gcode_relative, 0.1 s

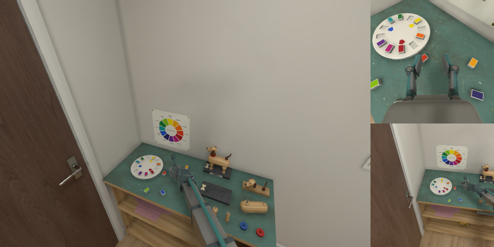R 722 606 82, 55 64 -54, 76 -65 0, 47. Base. Camera 38 205 894, 79 34 -51, 39 -92 0

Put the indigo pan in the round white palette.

G91 G1 X6.5 Y-22.6 Z-2.1 A0.0 B-0.1 C-1.8 S47.3
